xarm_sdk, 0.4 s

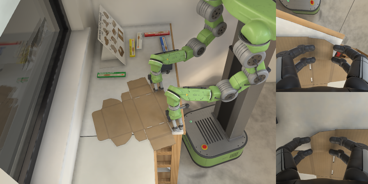R 443 -126 11, 0 -10 -99, -1 99 -10, 45, tips 18 -35 132, 18 26 129, -18 26 129, -18 -34 132. L 441 190 13, 0 10 -99, -1 99 10, 43, tips 18 35 133, 18 -24 129, -18 -24 129, -18 34 132. Base. Camera 787 946 1302, -13 -63 -76, -95 29 -8
right.set_servo_cartesian([442.9, -125.9, 11.3, -174.2, 0.0, -179.5])
right.set_gripper_position(301)
right.move_thumb(18.4, -35.0, 132.5)
right.move_index(18.4, 25.6, 129.4)
right.move_middle(-18.4, 25.6, 129.4)
right.move_ring(-18.4, -34.2, 131.9)
left.set_servo_cartesian([440.7, 189.7, 12.7, 174.0, 0.0, -179.4])
left.set_gripper_position(289)
left.move_thumb(18.4, 34.5, 132.5)
left.move_index(18.4, -24.4, 129.1)
left.move_middle(-18.4, -24.4, 129.1)
left.move_ring(-18.4, 33.7, 131.9)
base.move(0.0, 0.0, 0.0)

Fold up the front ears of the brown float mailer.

right.set_servo_cartesian([441.3, -101.4, 45.2, -183.1, 0.0, -179.6])
right.set_gripper_position(251)
right.move_thumb(18.4, -34.9, 133.1)
right.move_index(18.4, 29.4, 130.9)
right.move_middle(-18.4, 29.4, 130.9)
right.move_ring(-18.4, -34.0, 132.6)
left.set_servo_cartesian([440.3, 164.0, 46.0, 182.8, -0.1, -179.4])
left.set_gripper_position(321)
left.move_thumb(18.4, 35.6, 133.4)
left.move_index(18.4, -28.1, 129.9)
left.move_middle(-18.4, -28.1, 129.9)
left.move_ring(-18.4, 34.7, 132.9)
base.move(0.1, 0.0, 0.0)
